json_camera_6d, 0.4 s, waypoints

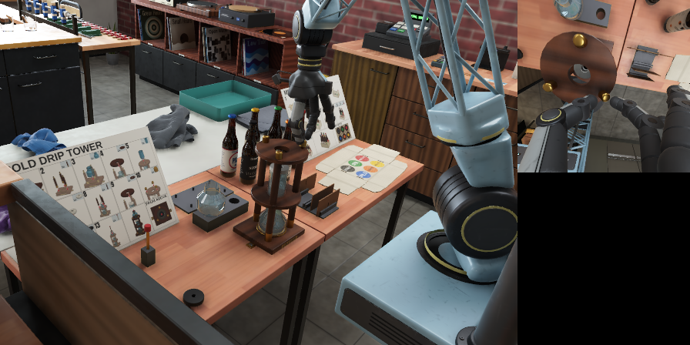R 123 -104 1209, -3 90 43, 54 -35 77, 20, tips 0 -23 175, 30 111 168, 0 21 178, -30 110 168. Base. Camera 772, 10 -88 -46
{"arm": {"position": [0.123, -0.104, 1.209], "rotation": [-0.843, -0.249, 0.476, 0.537, -0.347, 0.769], "gripper": 0.020, "thumb": [0.000, -0.023, 0.175], "index": [0.030, 0.111, 0.168], "middle": [0.000, 0.021, 0.178], "ring": [-0.030, 0.110, 0.168]}, "base": [0.000, 0.000, 0.000]}

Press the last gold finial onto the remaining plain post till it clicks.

{"arm": {"position": [0.123, -0.106, 1.208], "rotation": [-0.843, -0.249, 0.477, 0.537, -0.346, 0.769], "gripper": 0.012, "thumb": [0.000, -0.019, 0.175], "index": [0.030, 0.125, 0.156], "middle": [0.000, 0.016, 0.178], "ring": [-0.030, 0.124, 0.156]}, "base": [0.000, 0.000, 0.000]}
